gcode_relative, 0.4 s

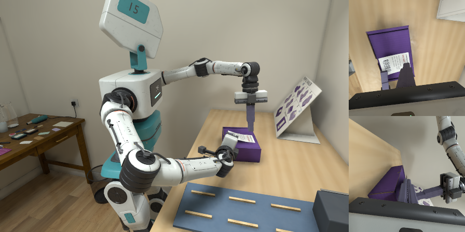R 480 -47 90, 19 98 -5, 30 -1 95, 0. L 573 -21 120, 8 -13 -99, 100 -1 8, 0. Base. Camera 383 -880 498, -17 92 -35, 99 16 -4

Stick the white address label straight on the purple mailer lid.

T2 G91 G1 X-4.0 Y0.5 Z-37.8 A-0.4 B-0.2 C-0.5 S0.3
